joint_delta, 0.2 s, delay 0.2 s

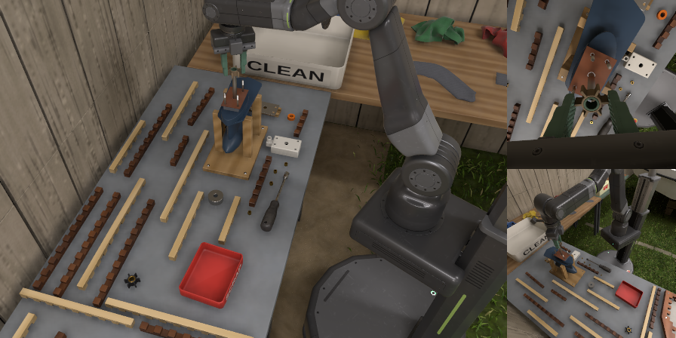R joints -12 38 62 0 81 49, 633 60 317, 0 0 -100, -59 -81 0, 38. Torso joints 439. Base. Camera -104 866 1115, 43 -52 -74, -77 -64 0

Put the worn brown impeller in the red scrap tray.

R460469524500508588496
